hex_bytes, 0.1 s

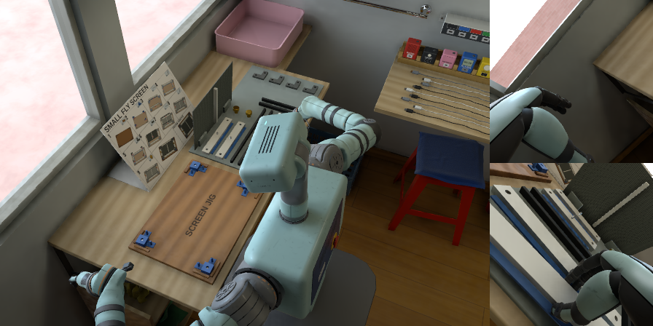R 156 1345 1334, 0 100 0, -93 0 36, 27, tips 13 19 105, 18 59 105, 3 58 105. L -440 1254 622, -9 99 5, 90 10 -41, 81, tips 13 10 103, 18 -89 104, 3 -90 105. Base. Camera 1384, 0 75 66, 100 0 0

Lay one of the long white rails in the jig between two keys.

895862740800800800D99800800800800800800800800800800800800800800800000800800800800800800800800800800800800
